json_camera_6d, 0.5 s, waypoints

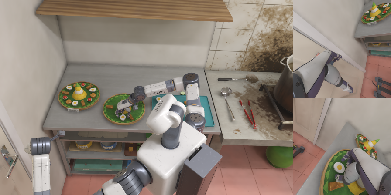R -157 122 1645, -4 73 68, -100 -5 -1, 32, tips 15 15 124, 15 79 125, 6 44 74, -10 41 64, -21 40 58. L -493 276 1174, -4 73 68, 72 50 -49, 96, tips 15 12 123, 21 -106 124, 4 -106 125, -13 -107 122, -28 -104 102. Base. Camera 1268, 4 -73 -68
{"right": {"position": [-0.157, 0.122, 1.645], "rotation": [-0.028, 0.680, -0.733, -0.999, -0.050, -0.008], "gripper": 0.032, "thumb": [0.015, 0.015, 0.124], "index": [0.015, 0.079, 0.125], "middle": [0.006, 0.044, 0.074], "ring": [-0.010, 0.041, 0.064], "little": [-0.021, 0.040, 0.058]}, "left": {"position": [-0.493, 0.276, 1.174], "rotation": [0.697, -0.469, 0.543, 0.716, 0.497, -0.490], "gripper": 0.096, "thumb": [0.015, 0.012, 0.123], "index": [0.021, -0.106, 0.124], "middle": [0.004, -0.106, 0.125], "ring": [-0.013, -0.107, 0.122], "little": [-0.028, -0.104, 0.102]}, "base": [0.000, 0.000, 0.000]}

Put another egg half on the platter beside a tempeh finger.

{"right": {"position": [-0.070, 0.074, 1.653], "rotation": [-0.024, 0.680, -0.733, -0.999, -0.049, -0.012], "gripper": 0.032, "thumb": [0.015, 0.015, 0.124], "index": [0.015, 0.079, 0.125], "middle": [0.006, 0.044, 0.074], "ring": [-0.010, 0.040, 0.065], "little": [-0.021, 0.040, 0.059]}, "left": {"position": [-0.493, 0.276, 1.174], "rotation": [0.697, -0.469, 0.543, 0.716, 0.498, -0.489], "gripper": 0.096, "thumb": [0.015, 0.012, 0.123], "index": [0.021, -0.106, 0.124], "middle": [0.004, -0.106, 0.125], "ring": [-0.013, -0.107, 0.122], "little": [-0.028, -0.104, 0.102]}, "base": [0.000, 0.000, 0.000]}
